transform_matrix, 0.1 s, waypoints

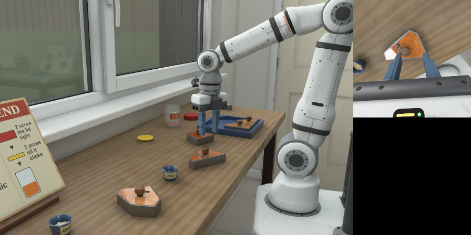R 334 -36 109, 0 -1 -100, -66 -75 1, 42. Base. Camera 166 983 415, 25 -93 -25, -96 -26 1
matrix: 0.747 -0.665 -0.002 0.334 -0.665 -0.747 -0.013 -0.036 0.007 0.011 -1.000 0.109; gripper: 0.042
base: 0.000 0.000 0.000

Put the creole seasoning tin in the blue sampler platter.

matrix: 0.729 -0.684 0.001 0.338 -0.684 -0.729 -0.005 -0.022 0.004 0.003 -1.000 0.103
